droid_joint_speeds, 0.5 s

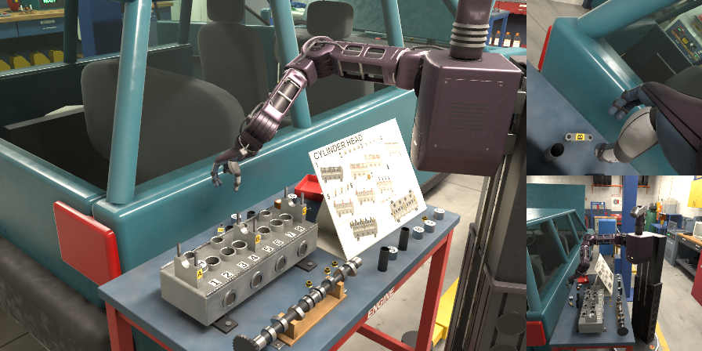R joints 93 29 -124 95 47 -63 109, 567 -129 971, 1 1 -100, 93 -38 0, 42, tips 13 12 104, 20 67 105, 6 67 106, -8 33 56, -18 33 50. Torso joints 777. Base. Camera 266 1069 1559, 15 -90 -41, -98 -18 2

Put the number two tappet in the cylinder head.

[-0.37, 0.29, 0.00, -0.27, -0.41, 0.49, -0.23, 0.47, 0.000, 0.000, 0.000, 0.000, 0.000, 0.000, 0.000, 0.000, 0.000, 0.000, 0.000, 0.000, 0.000, 0.000, 0.000, 0.005, 0.000, 0.000, 0.000]
